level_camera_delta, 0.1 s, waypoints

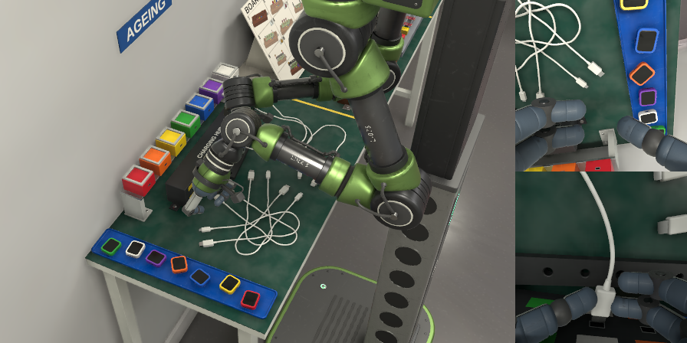R -52 1259 1308, -6 100 -5, -14 -6 -99, 13, tips 0 -12 128, 12 22 129, -12 14 132. L -116 1119 967, -14 98 14, -69 0 -73, 25, tips 0 22 130, 12 -21 131, -12 -21 131. Base. Camera 1292, 0 72 69, 100 0 0

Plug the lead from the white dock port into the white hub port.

R492501504499499500487t500504498i500500500m500495498 L501500500501499500501t500500500i500500500m500500500 B500500500
